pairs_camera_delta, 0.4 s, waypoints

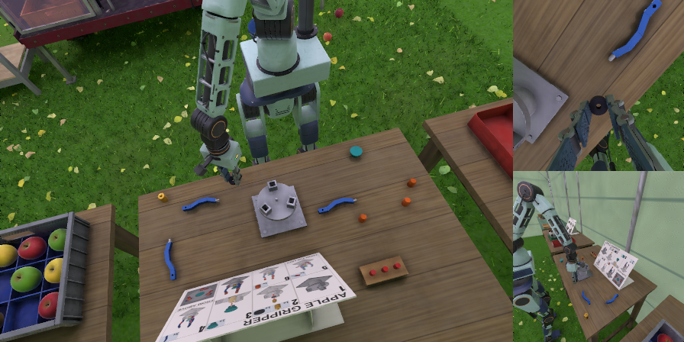R -80 22 910, 12 49 86, -91 -29 29, 27. Base. Camera 1725, -12 -49 -86

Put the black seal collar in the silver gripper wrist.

position x=+26 y=-28 z=-96 rotation rx=+0.2 ry=-0.9 rz=-1.5 grip=-27 | base forward=+0 left=+0 turn_left=+0.0
